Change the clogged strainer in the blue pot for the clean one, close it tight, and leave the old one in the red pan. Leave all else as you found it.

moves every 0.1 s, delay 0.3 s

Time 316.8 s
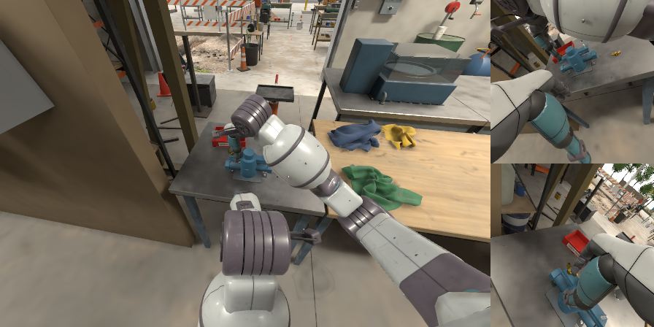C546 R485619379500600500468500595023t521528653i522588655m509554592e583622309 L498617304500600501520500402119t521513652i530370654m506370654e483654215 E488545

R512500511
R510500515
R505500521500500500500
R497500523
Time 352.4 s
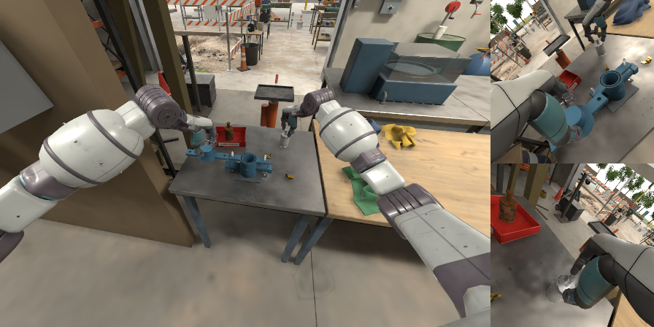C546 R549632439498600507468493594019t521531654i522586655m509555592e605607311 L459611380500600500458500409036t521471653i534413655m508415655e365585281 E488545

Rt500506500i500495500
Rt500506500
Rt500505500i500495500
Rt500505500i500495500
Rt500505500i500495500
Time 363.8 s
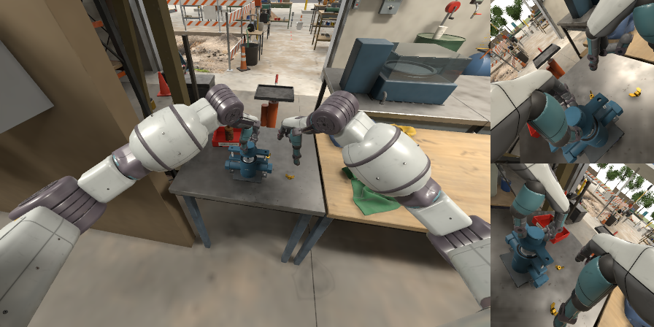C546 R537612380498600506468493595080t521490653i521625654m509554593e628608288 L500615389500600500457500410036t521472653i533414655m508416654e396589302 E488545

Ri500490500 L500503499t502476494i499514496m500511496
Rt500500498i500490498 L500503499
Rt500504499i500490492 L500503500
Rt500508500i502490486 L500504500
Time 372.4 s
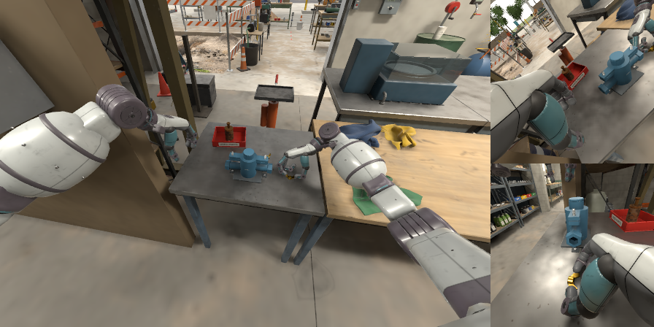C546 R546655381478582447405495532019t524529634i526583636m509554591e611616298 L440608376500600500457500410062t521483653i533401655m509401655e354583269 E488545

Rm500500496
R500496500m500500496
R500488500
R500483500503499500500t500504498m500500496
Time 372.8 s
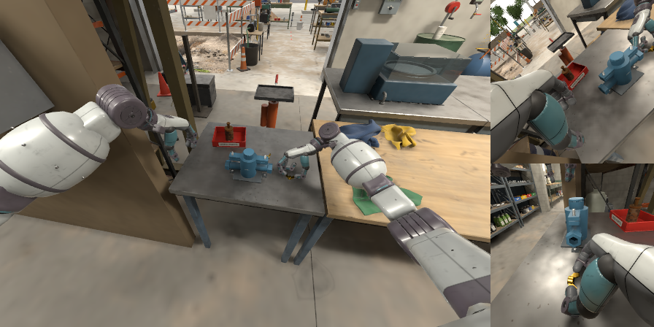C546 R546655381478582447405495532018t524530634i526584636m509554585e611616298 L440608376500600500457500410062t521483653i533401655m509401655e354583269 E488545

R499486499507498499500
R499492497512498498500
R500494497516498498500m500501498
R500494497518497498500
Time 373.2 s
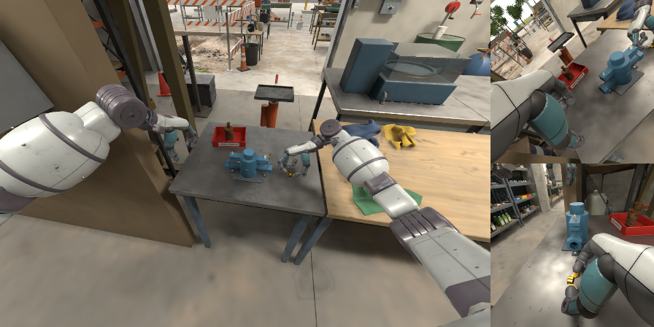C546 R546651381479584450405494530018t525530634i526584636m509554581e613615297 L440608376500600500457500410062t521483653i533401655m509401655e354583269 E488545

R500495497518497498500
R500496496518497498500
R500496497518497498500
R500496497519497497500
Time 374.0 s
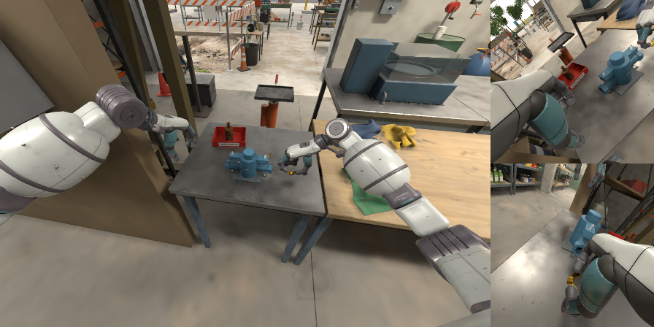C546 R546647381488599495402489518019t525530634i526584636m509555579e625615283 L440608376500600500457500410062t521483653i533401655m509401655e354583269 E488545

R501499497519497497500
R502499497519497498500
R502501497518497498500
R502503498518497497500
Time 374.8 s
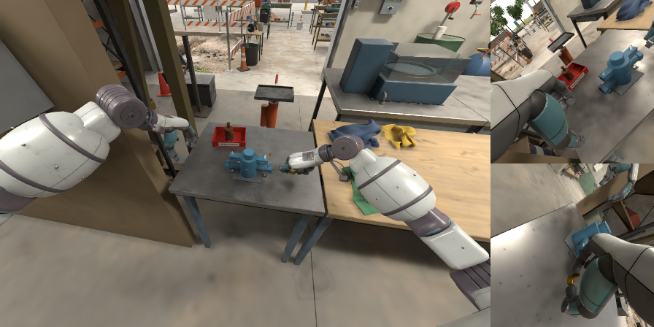C546 R547647381493589544401490504019t525530634i526584636m509555579e634617266 L440608376500600500457500410062t521483653i533401655m509401655e354583269 E488545

R500506497519497497500
R500508498515498498500
R500513499508499499500
R500513500
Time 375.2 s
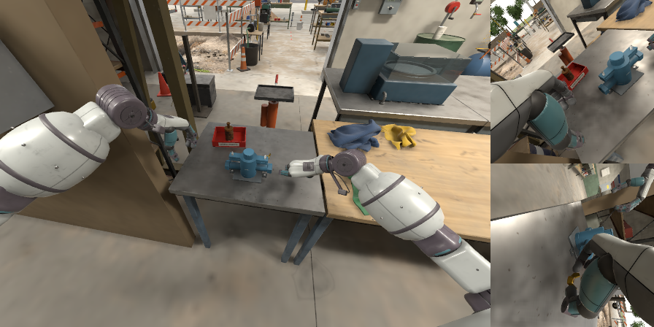C546 R548648381494575565400494498019t525530634i526584636m509555579e636619255 L440608376500600500457500410062t521483653i533401655m509401655e354583269 E488545

hold
R500503500500500500500
hold
hold
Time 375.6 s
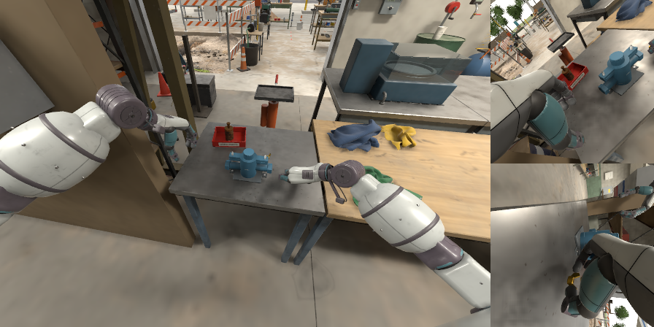C546 R548653381494571571400495496019t525530634i526584636m509555579e636621251 L440609376500600500457500410062t521483653i533401655m509401655e354583269 E488545

hold
R500501500
hold
R500502500
hold
R500502500
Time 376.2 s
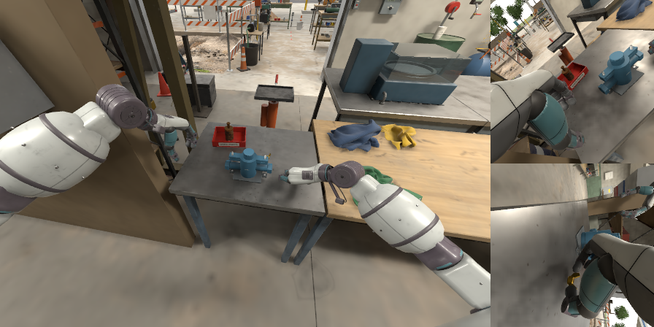C546 R548653381494570571400495496019t525530634i526584636m509555579e636621251 L440608376500600500457500410062t521483653i533401655m509401655e354583269 E488545

hold
R500502500
hold
R500501500
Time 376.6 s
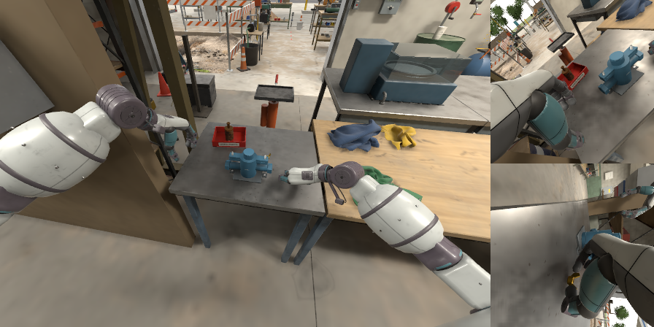C546 R548653381494570571400495496019t525530634i526584636m509555579e635621251 L440608376500600500457500410062t521483653i533401655m509401655e354583269 E488545

R500501500
hold
R500502500
hold
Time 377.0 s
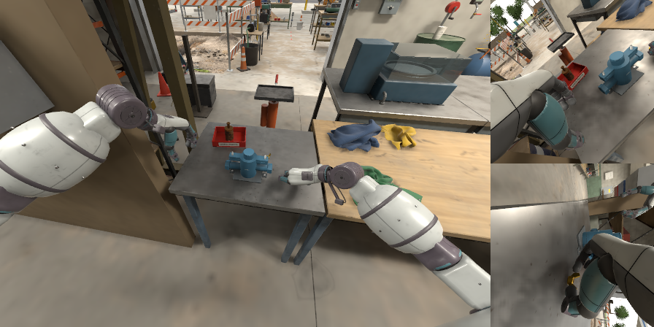C546 R548654381494570571400495496019t525530634i526584636m509555579e635622251 L440608376500600500457500410062t521483653i533401655m509401655e354583269 E488545

R500502499
R500500500
hold
hold
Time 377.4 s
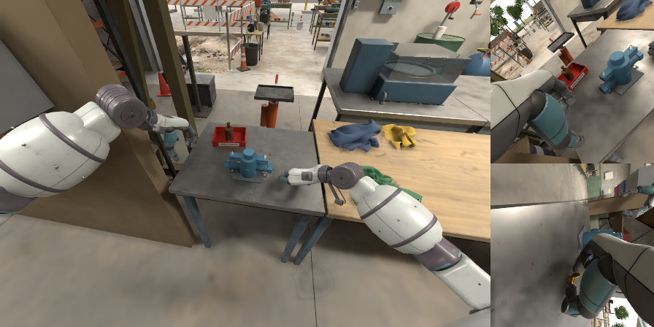C546 R548654381494570571400495496019t525530634i526584636m509555579e635622251 L440608376500600500457500410062t521483653i533401655m509401655e354583269 E488545

hold
hold
hold
Rt499502499i500497499m500501500
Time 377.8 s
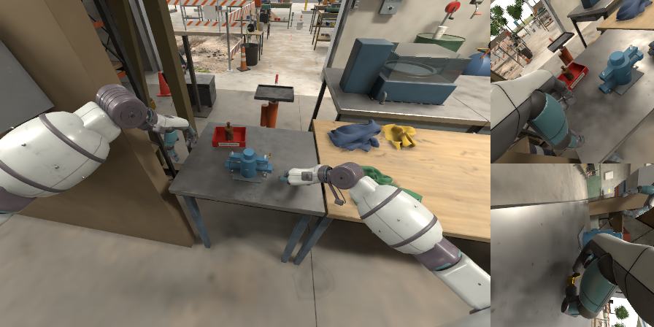C546 R548654381494570571400495496019t524530634i526584636m509555579e635622251 L440608376500600500457500410062t521483653i533401655m509401655e354583269 E488545

Rt500501500i500499500m500501500
Rt500499500i500501500m500499500
Rm500499500
Rt500498500i500502500
Rt500497500i500503500m500500502
Rt500495499i499506499m500500507
Rt498493504i498509501m500500507
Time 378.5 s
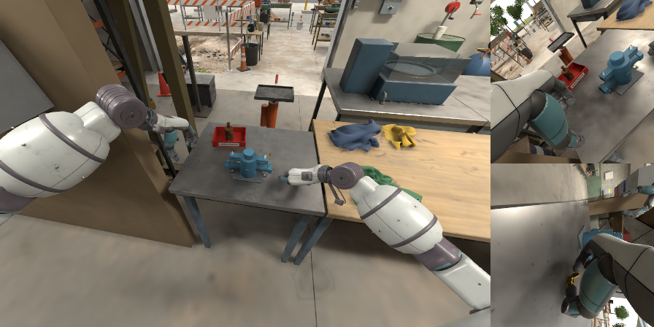C546 R548654381494570571400495496020t524529634i526585636m509554579e635622251 L440608376500600500457500410062t521483653i533401655m509401655e354583269 E488545

Rt499494505i498508503m500500508
Rt500497504i499505504m500500507
Rt500499501m500500506
hold
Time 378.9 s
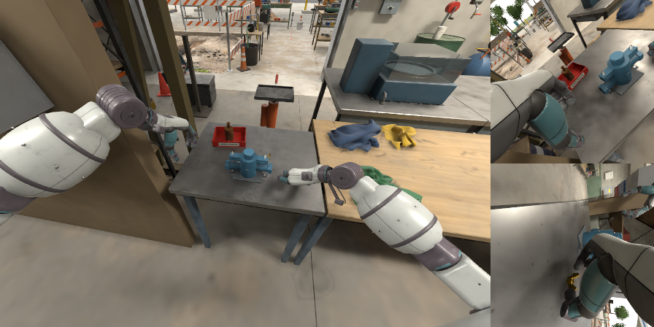C546 R548654381494570571400495496031t523522637i524593637m509554587e635622251 L440608376500600500457500410062t521483653i533401655m509401655e354583269 E488545

hold
hold
hold
hold
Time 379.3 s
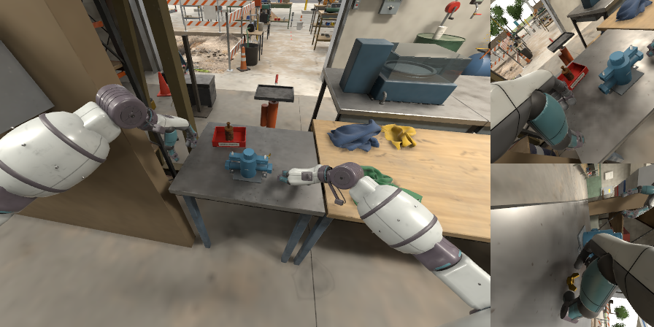C546 R548654381494570571400495496033t523521638i524595640m509554593e635622251 L440608376500600500457500410062t521483653i533401655m509401655e354583269 E488545

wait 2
R500495499
R500485499
R500479499499502500500
R500483499498505502500
R499490500496509504500
R499495500493513506500
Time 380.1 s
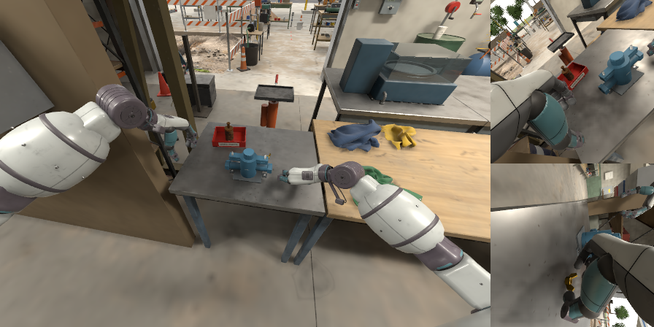C546 R548651381494570571400495496033t523521638i524595640m509554593e636620252 L440608376500600500457500410062t521483653i533401655m509401655e354583269 E488545

R499495501492515507500
R499495501492516507500
R499495501492517507500t501503495i501497495e476522497
R499495501492517506500t501507495i501493495e474523498
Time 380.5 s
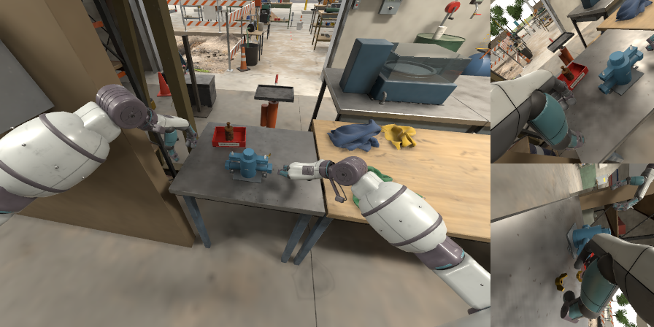C546 R548647380499575566401489511033t523521638i524595640m509554593e633624251 L440609376500600500457500410062t521483653i533401655m509401655e354583269 E488545

R500496501492517506500t500510496i501491496
R501496502492517507500t500502501i500501500
R501497503491517507500t500500499i500499499m500500498
R501499503491516507500t500496499i500498500m499500500
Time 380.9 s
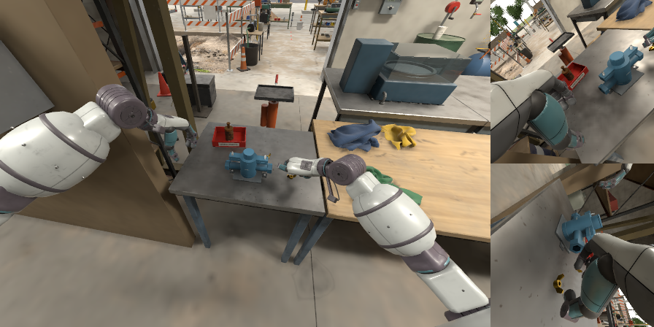C546 R548645381506583556408483535026t524526634i525590635m509554593e623633250 L440608376500600500457500410062t521483653i533401655m509401655e354583269 E488545

R501502503492516506500t500501499i501495500m500500501
R501503502492517506500t500504500i500496501
R500502502492517506500i500497500
R500502502492517507500t500504500i500498500e470515504
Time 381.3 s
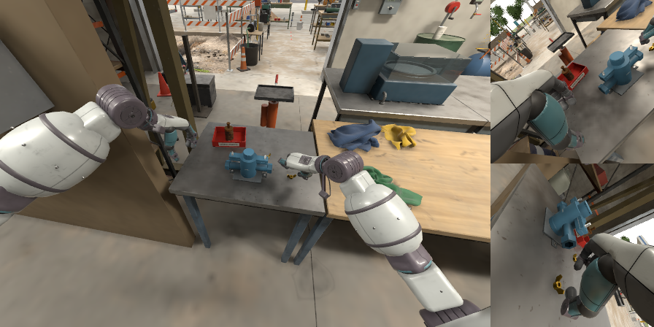C546 R548645381508590544420480557024t524527633i525587635m508554592e614639251 L440608376500600500457500410062t521483653i533401655m509401655e354583269 E488545

R500503502492517507500t500501500
R500504502492517506500i500498499m500500499
R501503502491516506500t500499500i500499500m499500500
R501503502491516506500
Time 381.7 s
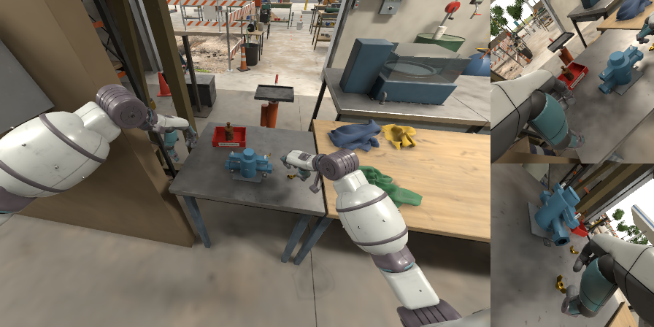C546 R548646381508595531438481576017t524531633i525584635m509554593e602645253 L440609376500600500457500410062t521483653i533401655m509401655e354583269 E488545

R501504502492516507500t500502500i500501500
R501504502492517506500i500501500
R501504502492515506500
R500506501494512504500
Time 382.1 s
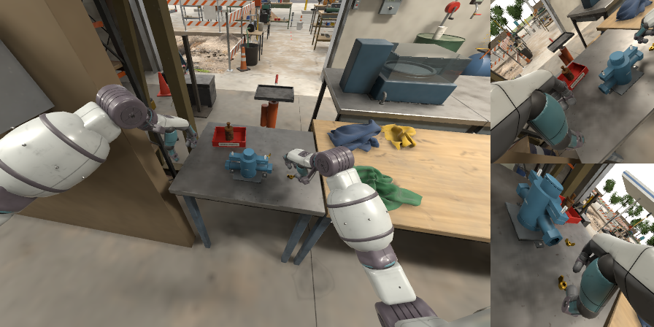C546 R549648382505598517459486590017t524531633i526583635m508554593e593649256 L440609376500600500457500410062t521483653i533401655m509401655e354583269 E488545

R500507501496507502500
R500504500
R500501500500501500500
hold
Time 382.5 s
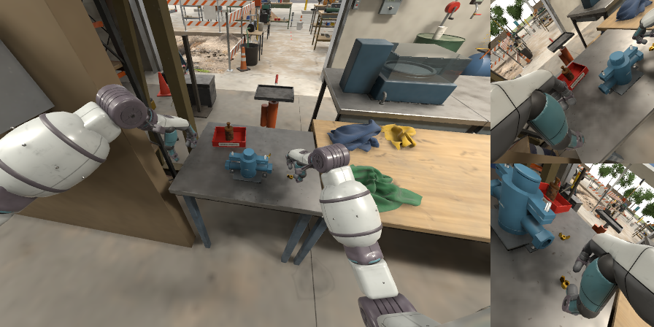C546 R549650382499600508478492597016t524533633i526584635m508554593e586651258 L440609376500600500457500410062t521483653i533401655m509401655e354583269 E488545

R500500500
hold
hold
R500501500
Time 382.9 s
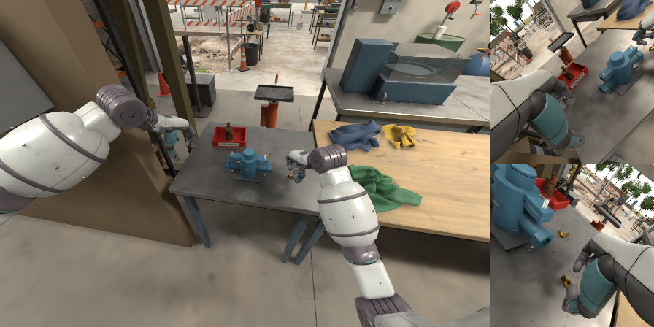C546 R549651382499600507479493598016t524533633i526584635m508554593e585651258 L440609376500600500457500410062t521483653i533401655m509401655e354583269 E488545

R500503501500501500500
R501505502
R501506502500502501500
R501506502
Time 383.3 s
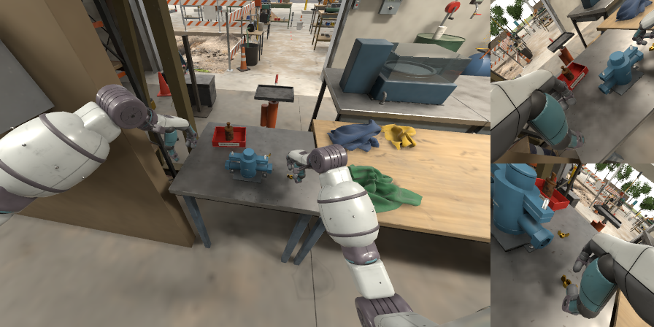C546 R549651382499600507480493598016t524533633i526584635m508554593e585651258 L440609376500600500457500410062t521483653i533401655m509401655e354583269 E488545

R500506501500501500500
R500505500
R500506500
R500506500
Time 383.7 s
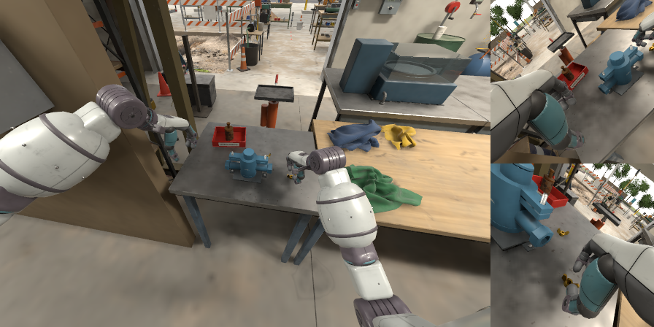C546 R549653383499600507482493598016t524533633i526584635m508554593e584652257 L440609376500600500457500410062t521483653i533401655m509401655e354583269 E488545

R500506500
R500506500
R500506500
R500506500
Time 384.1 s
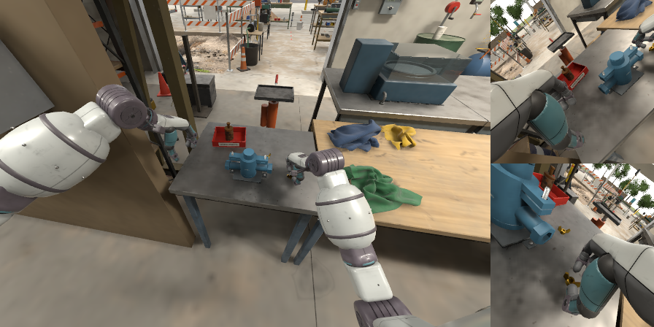C546 R549656383499600507482493598016t524533633i526584635m508554593e584652256 L440609376500600500457500410062t521483653i533401655m509401655e354583269 E488545

R500506500
R500500500
hold
hold
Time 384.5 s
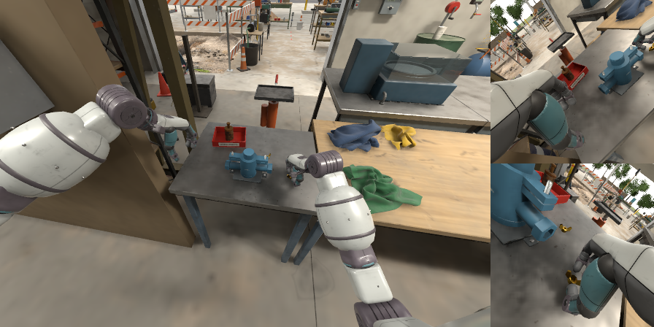C546 R549657383499600507482493598015t524533633i526584635m508554593e584652255 L440609376500600500457500410062t521483653i533401655m509401655e354583269 E488545

hold
hold
hold
Rt500499500
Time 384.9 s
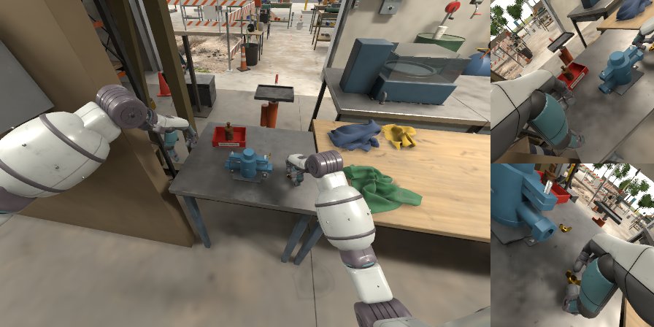C546 R549657383499600507482493598015t524533633i526584635m508554593e584652255 L440609376500600500457500410062t521483653i533401655m509401655e354583269 E488545

Rt500503500i500497500
Rt500504500i500495500
hold
Rt500503500i500495500
Ri500495500
Ri501495500
Rt500502500i501495500
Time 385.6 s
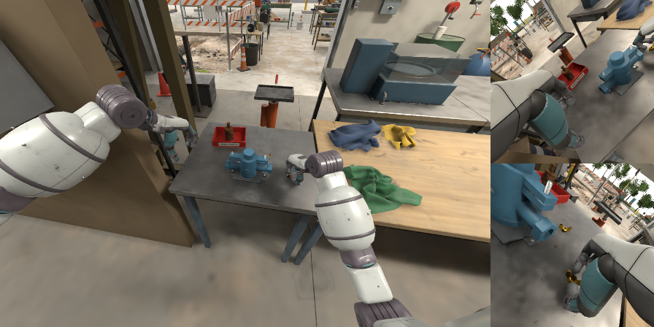C546 R549657383499600507482493598010t524536633i526579635m508554593e584652255 L440609376500600500457500410062t521483653i533401655m509401655e354583269 E488545

Rt500503500i501495500
Rt500501500i499500500
Rt500501499i500499499m501500499
Rt501503498i501497498m501500497
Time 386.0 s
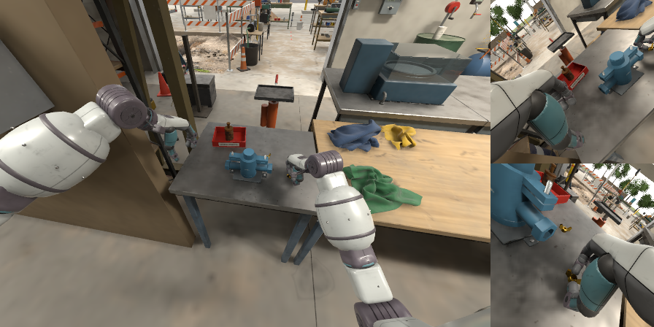C546 R549657383499600507482493598005t524538633i527574635m508554593e584652255 L440609376500600500457500410062t521483653i533401655m509401655e354583269 E488545

Rt501504498i501495497m501499496
R498492500m500500496
R494480500500499500500t501505498i501495498m500500496
R486466501500498500500m500500496
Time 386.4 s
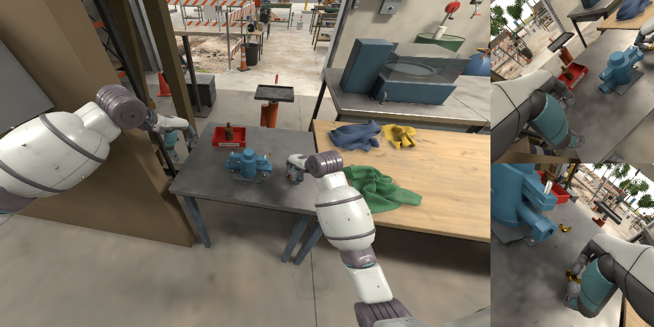C546 R549657383499600507482493598004t524539633i527573635m509554591e584652255 L440609376500600500457500410062t521483653i533401655m509401655e354583269 E488545

R476457502500497500500m500500496
R469452503500496500500m500500496
R466451504499496500500
R469455504499497500500m500500496
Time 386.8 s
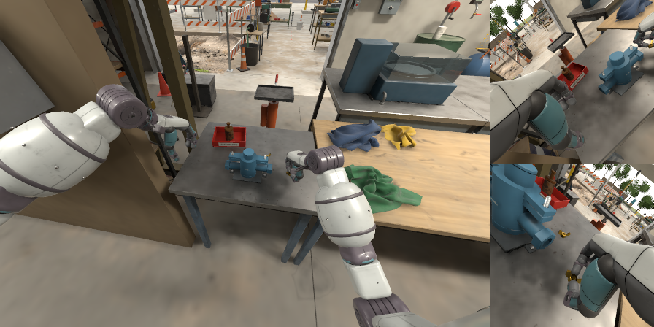C546 R545648383499600507480493598003t524540632i528572635m509554586e583651262 L440609376500600500457500410062t521483653i533401655m509401655e354583269 E488545

R473462503499497501500
R476472502500497501500
R475480502500496500500m500501498
R473488502500496500500
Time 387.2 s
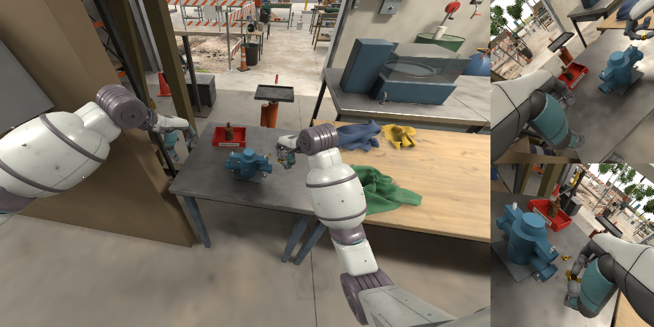C546 R533630384499600507475493597003t524540632i528572635m509554581e578646277 L440609376500600500457500410062t521483653i533401655m509401655e354583269 E488545

R472494503500496500500
R478502502
R487508502500498501500
R496511500
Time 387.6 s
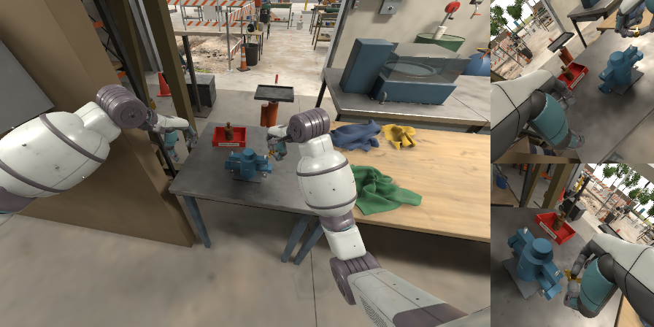C546 R522622385498600507470493595003t524540632i528572635m509555579e572644283 L440609376500600500457500410062t521483653i533401655m509401655e354583269 E488545

hold
hold
hold
hold
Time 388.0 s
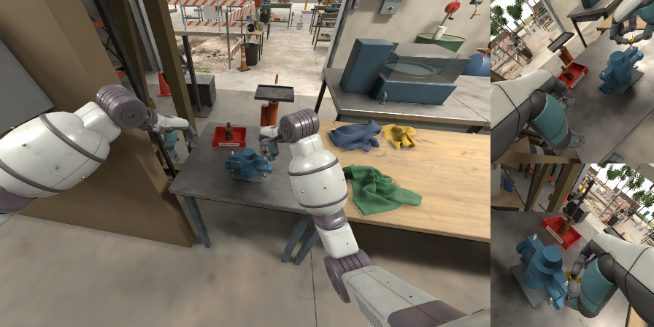C546 R517625386497600506468493595003t524540632i528572635m509555579e571645282 L440609376500600500457500410062t521483653i533401655m509401655e354583269 E488545

R500500501
R500501502
R499501502
R499503501
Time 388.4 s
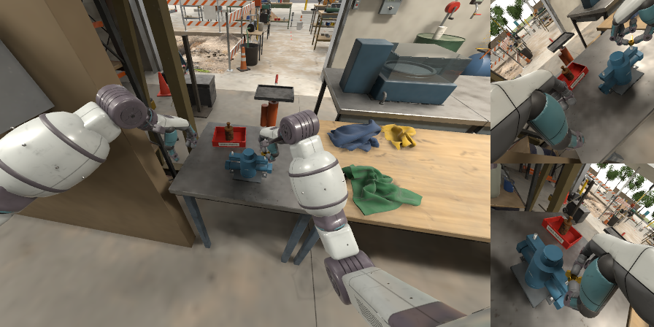C546 R518625386497600507468493595003t524540632i528572635m509555579e571645282 L440609376500600500457500410062t521483653i533401655m509401655e354583269 E488545

R499504500
R500505500
R500504500
R500504500
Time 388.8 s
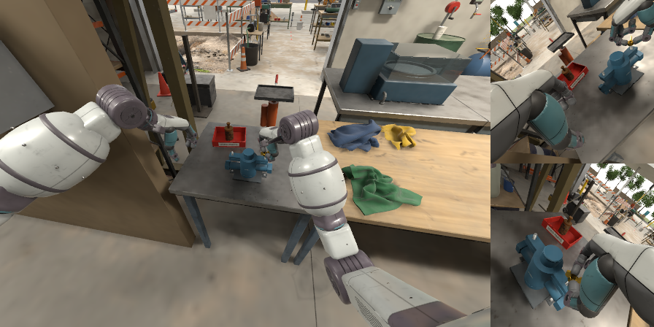C546 R517626386497600506468493595003t524540632i528572635m509555579e571645282 L440609376500600500457500410062t521483653i533401655m509401655e354583269 E488545

R500505500
R500505500
R500505500
R500505500
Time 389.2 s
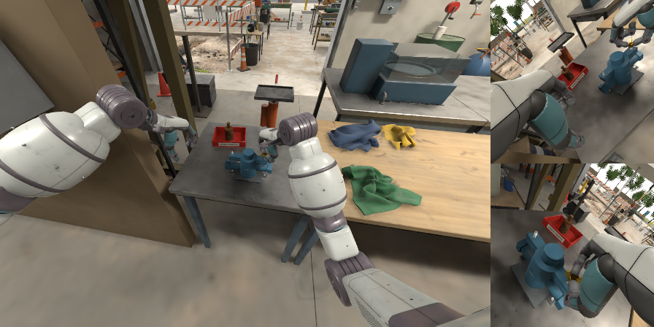C546 R517628386497600507468493595003t524540632i528572635m509555579e571646281 L440609376500600500457500410062t521483653i533401655m509401655e354583269 E488545

R500505500
hold
R500500500
hold
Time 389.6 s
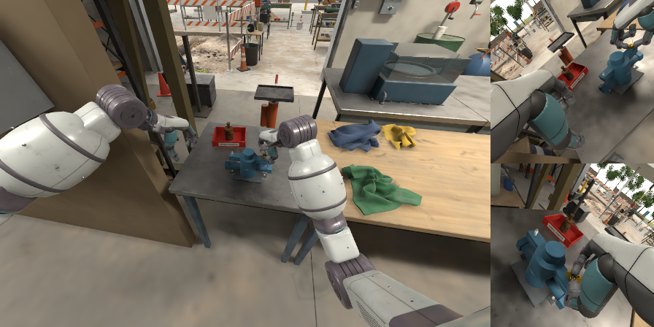C546 R517629386497600507468493595003t524540632i528572634m509555579e571646280 L440609376500600500457500410062t521483653i533401655m509401655e354583269 E488545

hold
hold
hold
hold
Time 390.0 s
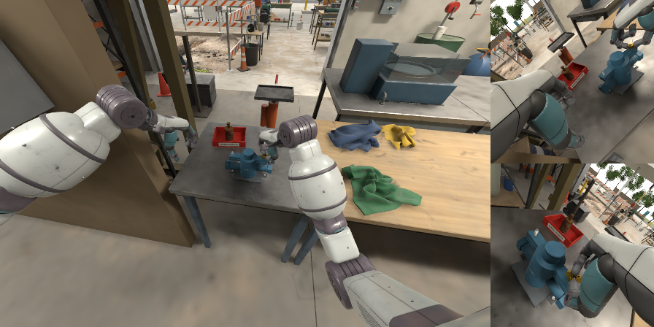C546 R517629386497600507468493595003t524540632i528572635m509555579e571646280 L440609376500600500457500410062t521483653i533401655m509401655e354583269 E488545

R499501501t501504499m500501500
R499500500t501502500i500498500
R499499500t500501500i500501500m500499500
R500498500t500499500m500499500
R500497500
R500496501i500501500
R499496500t500499500i500502500
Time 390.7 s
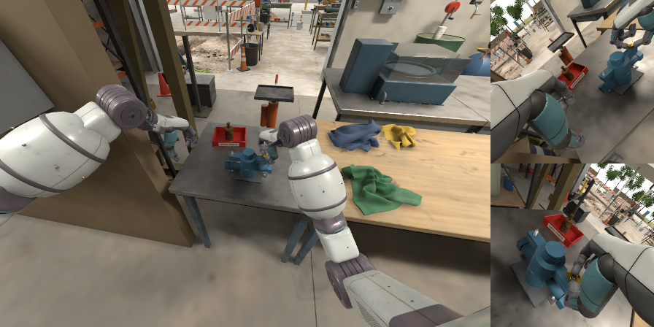C546 R517629386497600506468493595005t524539633i528573635m509555579e571646281 L440609376500600500457500410062t521483653i533401655m509401655e354583269 E488545

R499496498499503499500t500494500i499506500m500500501
R499496497499506499500t500491501i498510500m500499507
R499495496499507500500t500489501i498512500m500498509
R499496496499507500500t500490502i498513500m500499509
